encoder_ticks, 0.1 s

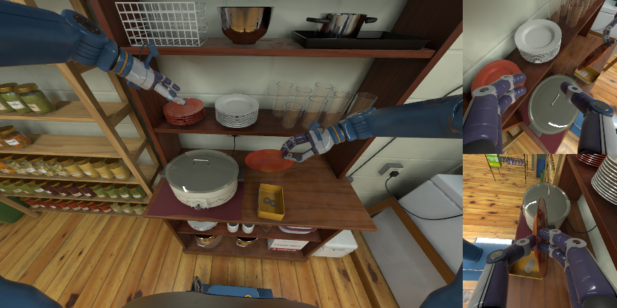R joints 145 22 90 39 -68 -39, 576 -165 321, 4 81 -59, 99 5 13, 0, tips 0 -12 144, 12 4 145, -12 3 144. L joints 163 16 82 27 -53 12, 653 214 493, 50 -53 -69, -80 -58 -14, 56, tips 0 42 146, 12 -31 147, -12 -31 147. Torso joints 789. Camera 163 5 705, 72 4 -70, 6 -100 0
3698,2295,3076,2494,1278,1602,0,0,-12,144,12,4,145,-12,3,144,3902,2235,2983,2354,1441,2184,56,0,42,146,12,-31,147,-12,-31,147,789

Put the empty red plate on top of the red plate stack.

3746,2304,3147,2563,1347,1485,0,0,6,135,12,-13,136,-12,-7,139,3892,2270,3031,2446,1498,1993,42,0,31,146,12,-26,147,-12,-26,147,789
